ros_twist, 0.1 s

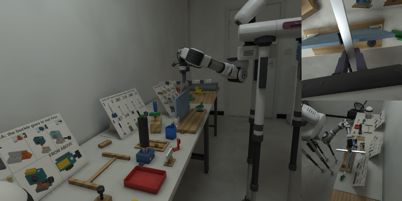R 617 -87 305, -1 -1 -100, 8 -100 1, 19. Base. Camera 259 1381 517, 40 -89 -23, -92 -39 -7

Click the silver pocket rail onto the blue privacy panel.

twist: {linear: {x: -0.010, y: 0.033, z: -0.021}, angular: {x: 0.00, y: 0.00, z: 1.14}}
gripper: {position: 0.000}
cmd_vel: {linear: {x: 0.000, y: 0.000}, angular: {z: 0.00}}
